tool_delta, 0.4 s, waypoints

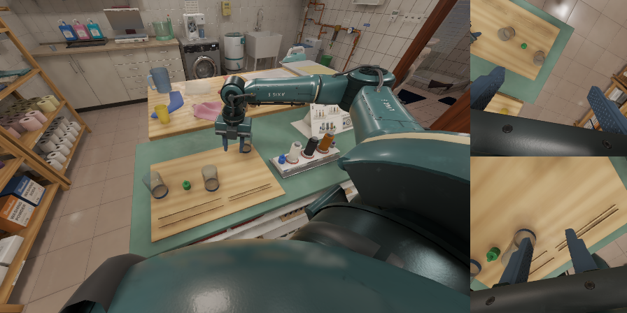R -7 391 421, -1 100 2, 99 1 -13, 44. L -242 -6 222, 0 100 0, -82 0 -57, 110. Base. Head -34 46. Camera 563, 0 72 70, 100 0 0

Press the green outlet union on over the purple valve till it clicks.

R500498500500500500500 L499503500500500500500 B502514572 E501499
